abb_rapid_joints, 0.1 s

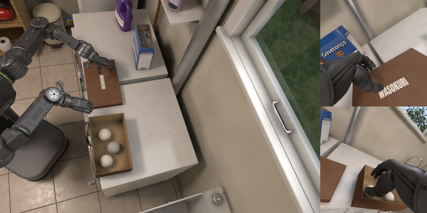R joints 112 -10 -95 90 -118 66 -87, 442 254 221, 13 22 -97, 91 37 20, 33, tips 13 16 105, 18 62 105, 3 62 106, -10 63 102, -23 65 92. L joints 115 116 -109 123 58 -68 60, 368 527 114, 16 -14 -98, -70 -71 -1, 48, tips 12 -9 105, 18 -70 105, 3 -70 106, -11 -70 102, -23 -72 92. Torso joints 687. Camera 817 -84 1340, -5 44 -90, 86 47 19
T_ROB_R: MoveAbsJ [111.7,-10.4,-95.3,89.8,-117.9,66.0,-87.3], vmax, fine, tool0;
T_ROB_R: g_MoveTo 32.9;
T_ROB_R: Set_thumb [12.8,16.4,104.6];
T_ROB_R: Set_index [17.6,61.9,105.4];
T_ROB_R: Set_middle [3.4,62.0,105.7];
T_ROB_R: Set_ring [-10.4,62.9,102.3];
T_ROB_R: Set_little [-22.8,64.7,92.0];
T_ROB_L: MoveAbsJ [115.0,116.5,-108.7,122.6,58.4,-67.9,59.9], vmax, fine, tool0;
T_ROB_L: g_MoveTo 48.3;
T_ROB_L: Set_thumb [12.4,-8.8,104.5];
T_ROB_L: Set_index [17.8,-69.8,105.0];
T_ROB_L: Set_middle [3.4,-69.7,105.7];
T_ROB_L: Set_ring [-10.8,-70.2,102.3];
T_ROB_L: Set_little [-23.2,-71.8,91.8];
Set_torso [687.3];

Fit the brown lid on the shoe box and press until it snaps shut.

T_ROB_R: MoveAbsJ [99.3,-13.6,-95.6,88.6,-133.7,64.0,-87.2], vmax, fine, tool0;
T_ROB_R: g_MoveTo 33.5;
T_ROB_R: Set_thumb [12.8,16.5,104.6];
T_ROB_R: Set_index [17.6,62.1,105.5];
T_ROB_R: Set_middle [3.4,62.5,105.4];
T_ROB_R: Set_ring [-10.5,63.4,102.3];
T_ROB_R: Set_little [-22.8,65.0,91.8];
T_ROB_L: MoveAbsJ [114.0,127.5,-106.6,120.6,63.0,-63.3,48.2], vmax, fine, tool0;
T_ROB_L: g_MoveTo 48.7;
T_ROB_L: Set_thumb [13.1,-8.3,104.2];
T_ROB_L: Set_index [17.8,-70.0,105.0];
T_ROB_L: Set_middle [3.2,-70.1,105.9];
